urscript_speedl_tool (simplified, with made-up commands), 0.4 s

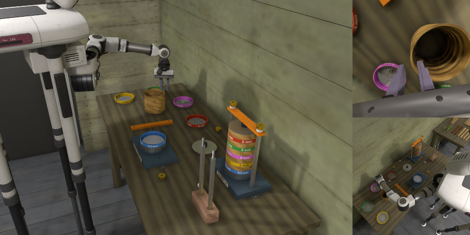R -69 770 1734, 1 100 0, -100 1 6, 24. Base. Camera 1673, 0 49 87, 100 0 0

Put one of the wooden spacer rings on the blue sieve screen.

speedl(in_tool([0.000, 0.003, 0.059, 0.00, 0.00, 0.00]), a=5)
rq_move(199)
set_base([0.000, 0.000, 0.000])
